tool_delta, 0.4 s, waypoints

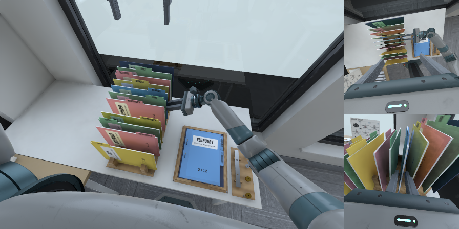R -43 619 490, -89 43 16, 20 5 98, 23. L -82 162 436, 0 100 0, 98 0 -20, 128. Base. Head 12 54. Camera 818, 0 82 58, 100 0 0

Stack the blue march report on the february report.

R499500501500500500477 L500501500500500500500 B500500500
